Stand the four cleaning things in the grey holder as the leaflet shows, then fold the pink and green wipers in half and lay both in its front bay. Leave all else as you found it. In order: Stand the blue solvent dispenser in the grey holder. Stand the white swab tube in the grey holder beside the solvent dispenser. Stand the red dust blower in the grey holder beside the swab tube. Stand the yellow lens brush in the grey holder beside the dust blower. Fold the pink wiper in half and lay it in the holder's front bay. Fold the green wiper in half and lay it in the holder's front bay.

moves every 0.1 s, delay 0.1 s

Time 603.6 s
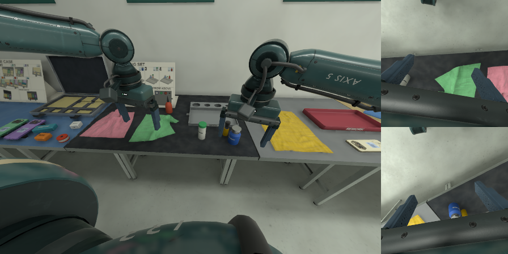C540 R539568321500600500406500535110e600523278 L462566334501600501406500535110e398499296

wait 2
L498500500
L496499501
L494499502501499499500e495501495
L492499502e493502493
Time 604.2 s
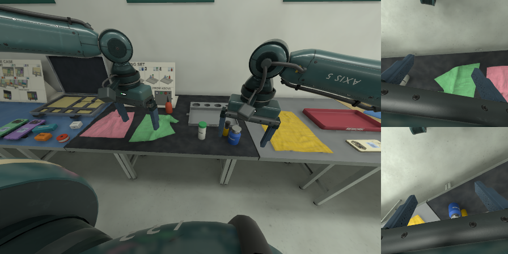C540 R539568321500600500406500535110e600523278 L460566335501600501406501535110e396499295

L489499502500499498500e492504492
L487499503500500498500e490505490
L486499503501500498500e489506489
L484499502501499497500e487508488
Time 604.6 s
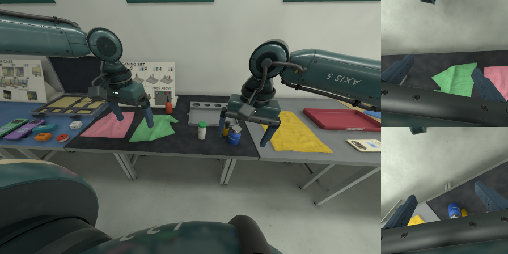C540 R539568321500600500406500535110e600523278 L456565336504600502406503534110e394500292

L483500501501499497500e486510487
L483502501501500496500e486512487
L484504501500501496500e486514488
L486505500500502495500e486516488
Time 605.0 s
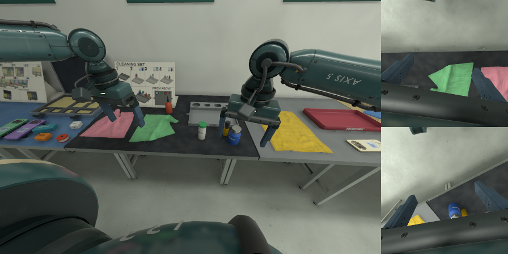C540 R539568321500600500406500535110e600523278 L449565337509599503406508534110e387505287

L487506499500503494500e486519488
L489507499500504494500e487521490
L492509499500505494500e488523493
L496512498500506493500e489525494
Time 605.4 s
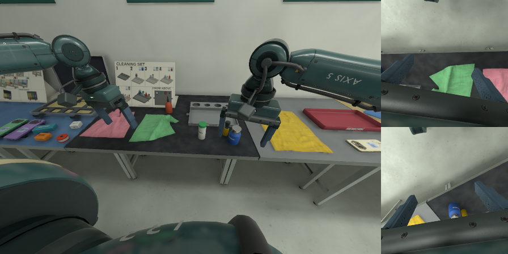C540 R539568321500600500406500535110e600523278 L443568336520598503410517539110e380516281

L500513497500507493500e491526497
L505513497500509492500e493527500
L509513498500511492500e495528504
L513513499501513493500e498529509
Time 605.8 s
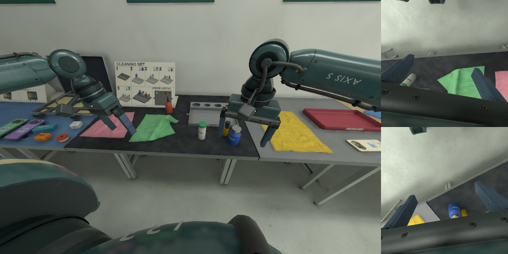C540 R539568321500600500406500535110e600523278 L445574335532595499418528551110e377528281

L516512498502514494500e500527511
L520511498502515494500e502524513
L523510498502517494500e505521517
L525509498502518495500e508520519
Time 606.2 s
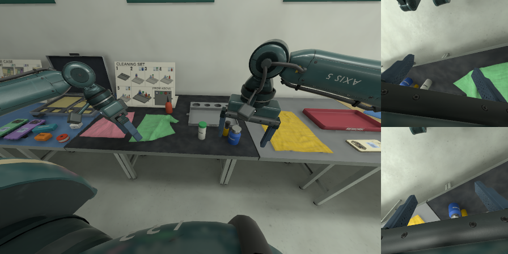C540 R539568321500600500406500535110e600523278 L452578335539592495433532566110e377536285

Re500499499 L526507497503519496500e510515521
L526505497504520497500e510510523
L527503497506521499500e513507525
L526503497506520500500e514502525
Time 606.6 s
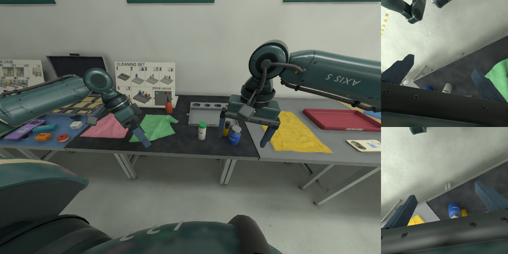C540 R539568321500600500406500535110e600523278 L464582333540591487459530586110e383544296

L523502496506520501500e514497523
L521500497506520502500e515494523
Re500500500 L518500498506519503500e516492521
Re500499500 L515500499506518504500e516489519
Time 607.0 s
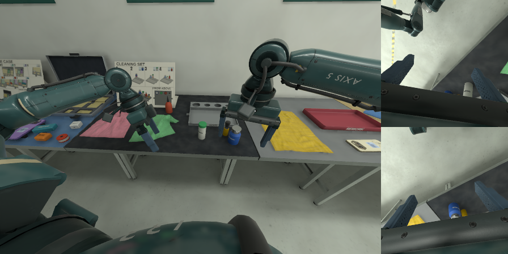C540 R539568321500600500406500535110e600523278 L472582332535593485483522596110e388542304

L512499499507517505500e515486516
L510498500507516506500e513484514
L507498501507515506500e514481512
L504498502506513506500e514481510
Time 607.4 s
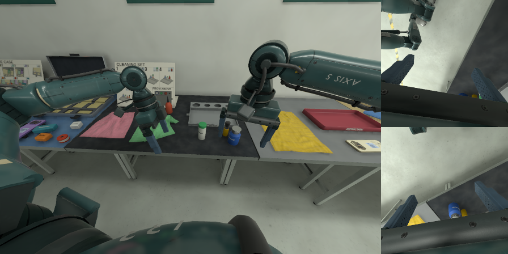C540 R539568321500600500406500535110e600523278 L477582332523596487507512599110e395537311

L502497502506512507500e511483508
L500497503506511507500e510482506
L499497504505509506500e510481504
L498497504505508506500e508484503
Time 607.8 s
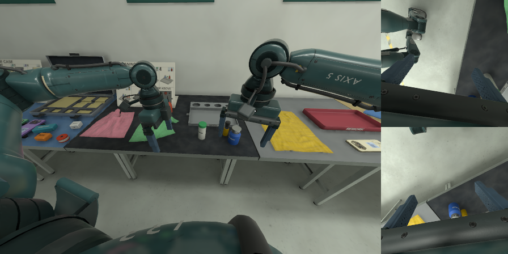C540 R539568321500600500406500535110e600523278 L478581333512599493523505597110e400529315

L497497504504507506500e507486502
L497497503503506505500e506487501
L498497503503504504500
L498498503503503503500e504491500
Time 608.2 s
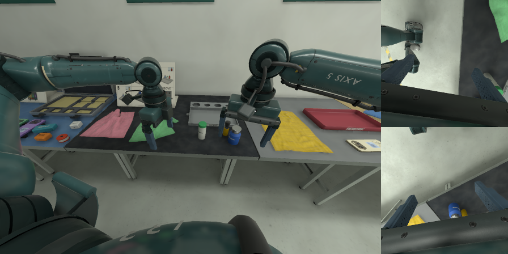C540 R539568321500600500406500535110e600523278 L477579335503600497533501595110e403522316

L498499502502503502500
L499499501
L499499501500500501500
hold
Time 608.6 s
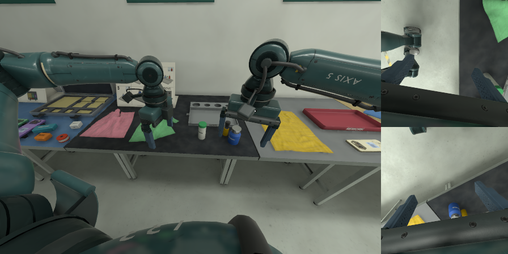C540 R539568321500600500406500535110e600523278 L476579335500600500535500594110e404520316

hold
R501501502501505500469
R501502504502511500500
R502504506504520500500
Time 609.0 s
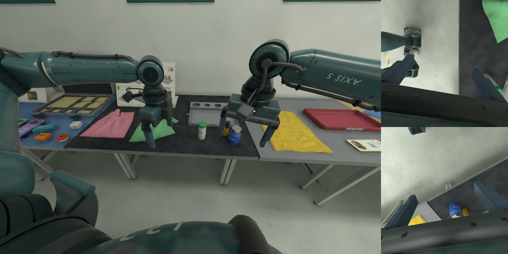C540 R539568321500600501408500540103e600523278 L476579335500600500535500594110e404520316

R503506508505526500500
R504506510506529500500
R505506510506530501500
R504506510506530502500
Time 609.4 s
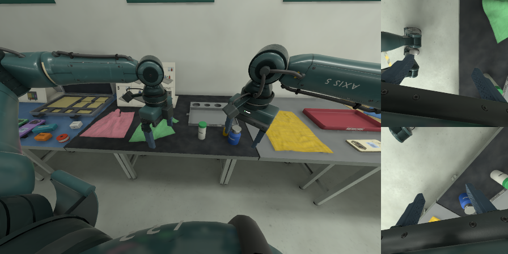C540 R541571325502600509435494576079e601523277 L476579335500600500535500594110e404520316

R504507510506529502500
R504507511506529502500
R505507511506530503500
R504506511507530504500
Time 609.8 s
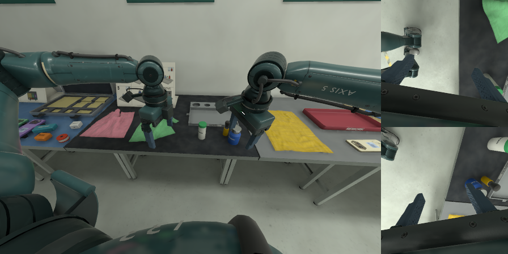C540 R542574329504599516468486594079e601523277 L476579335500600500535500594110e404520316

R504506510507529504500
R504507510507529505500e501499499
R505507511507529506500
R505506511508529506500
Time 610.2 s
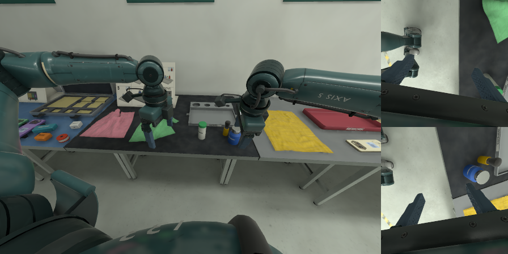C540 R544577334506597524512476596079e602523277 L476579335500600500535500594110e404520316

R504506510508529506500
R503506510507529507500
R504506510507528508500
R504506510508528508500
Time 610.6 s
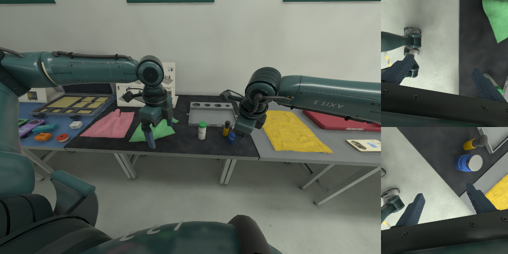C540 R546579339509594532558469575079e602525277 L476579335500600500535500594110e404520316

R504506510509528509500
R504506510509528509500
R504506510508528509500
R504506510508527509500
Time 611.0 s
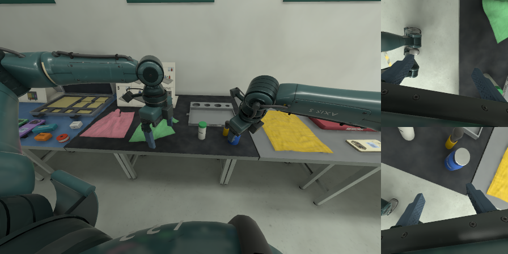C540 R548582344512591539587471540079e602528278 L476579335500600500535500594110e404520316

R504506510509527510500e499506502
R505507511510527511500e500506501
R505507512510527511500
R505507512509526512500
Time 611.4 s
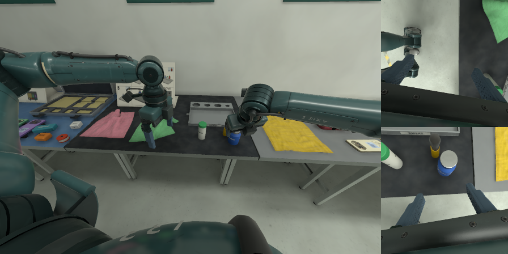C540 R550585349516587547599483498079e602531279 L476579335500600500535500594110e404520316

R505507512509524512500
R504506509508519509500
R502504506505513506500
R501502503503507503500
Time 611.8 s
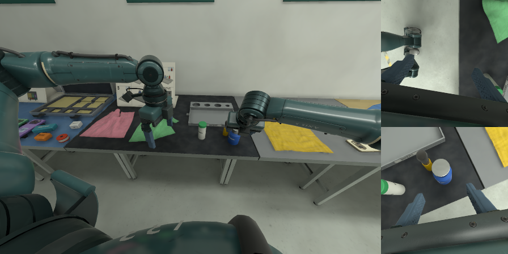C540 R552587352518584551596498471079e602535279 L476579335500600500535500594110e404520316

R501500501501502501500
hold
hold
R501505505
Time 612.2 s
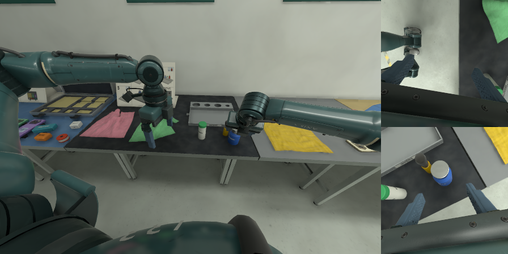C540 R552588353518584551594500467079e602536279 L476579335500600500535500594110e404520316

R502511510
R504520516
R505525521
R505525520
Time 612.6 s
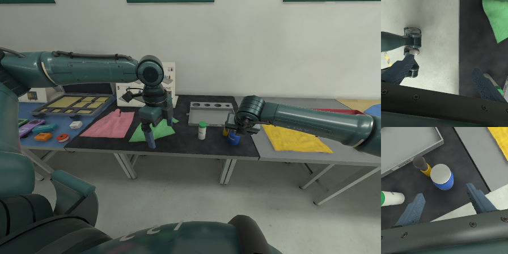C540 R553594358518584551594500467079e600539281 L476579335500600500535500594110e404520316

R505522517
R505521514
R504520513
R503518511
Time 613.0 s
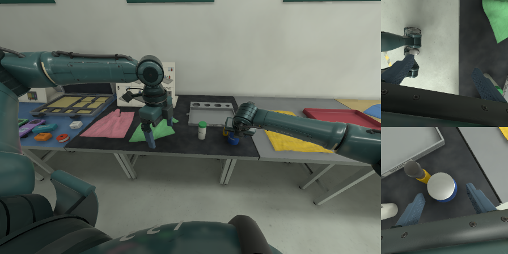C540 R555604365518584551594500467079e597545283 L476579335500600500535500594110e404520316

R503513508
R502508504
hold
hold
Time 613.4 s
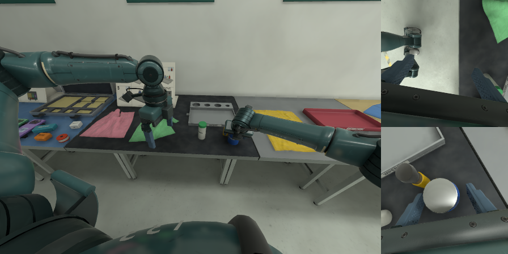C540 R556608368518584551594500467079e594548284 L476579335500600500535500594110e404520316

hold
R500503501
R500506502500500500468
hold
hold
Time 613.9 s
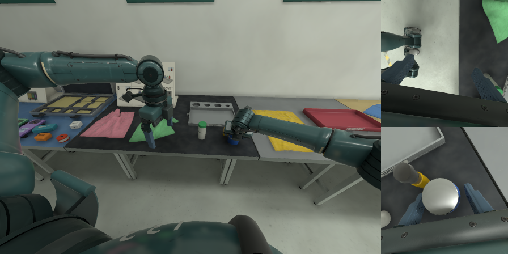C540 R556610369518584551594500467068e594549284 L476579335500600500535500594110e404520316

hold
R500500500
hold
R500499500
R500492500500500500493e500492501
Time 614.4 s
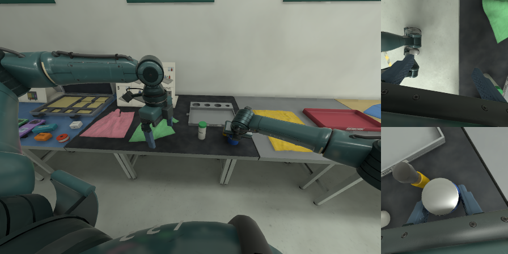C540 R556610369518584551594500467052e594549284 L476579335500600500535500594110e404520316

R500484499500500500504
R503473493
R509468487
R524475487500501500500
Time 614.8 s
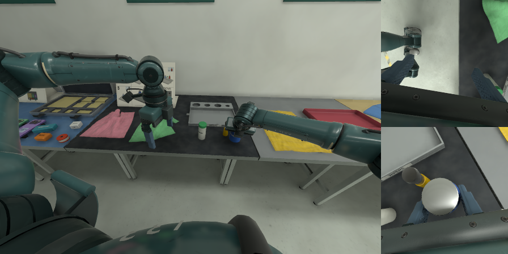C540 R557602367518584552594500467052e596545283 L476579335500600500535500594110e404520316

R539487492
R549492503500501500500 L501500500
R550493513500501500500
R545494523
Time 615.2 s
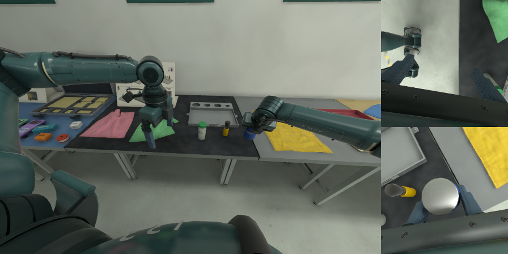C540 R574596366518584551594500466052e606541277 L476579335500600500535500594110e404520316

R537496529500501499500
R526497525
R515498517
R507499508
